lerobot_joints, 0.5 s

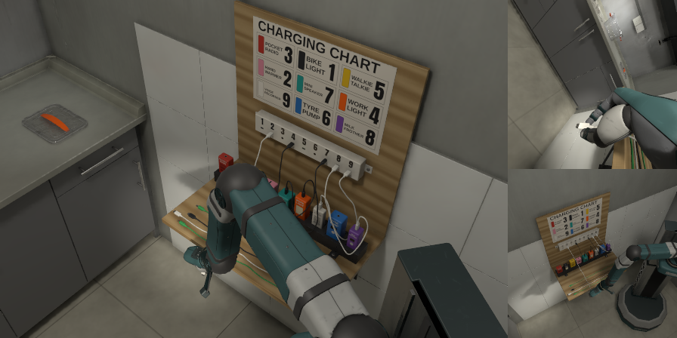R joints 70 73 94 -30 -29, 255 -551 795, -22 -26 -94, 68 -73 4, 1, tips 16 35 124, 17 57 126, 7 44 66. Torso joints 784. Base. Camera 278 349 1989, -14 -73 -67, -98 19 0
{"j1.pos": 70.2, "j2.pos": 73.5, "j3.pos": 93.7, "j4.pos": -30.5, "j5.pos": -29.5, "grip.pos": 1, "thumb_x.pos": 15.5, "thumb_y.pos": 34.6, "thumb_z.pos": 124.2, "index_x.pos": 16.6, "index_y.pos": 57.4, "index_z.pos": 125.6, "middle_x.pos": 6.6, "middle_y.pos": 44.1, "middle_z.pos": 65.8, "t1.pos": 784.3, "forward.pos": 0.0, "left.pos": 0.0, "turn_left.pos": 0.0}

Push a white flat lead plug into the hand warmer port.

{"j1.pos": 69.2, "j2.pos": 68.0, "j3.pos": 98.8, "j4.pos": -30.3, "j5.pos": -28.5, "grip.pos": 0, "thumb_x.pos": 16.4, "thumb_y.pos": 44.8, "thumb_z.pos": 121.3, "index_x.pos": 18.0, "index_y.pos": 47.1, "index_z.pos": 122.1, "middle_x.pos": 6.6, "middle_y.pos": 44.1, "middle_z.pos": 63.1, "t1.pos": 784.3, "forward.pos": 0.0, "left.pos": 0.0, "turn_left.pos": 0.0}
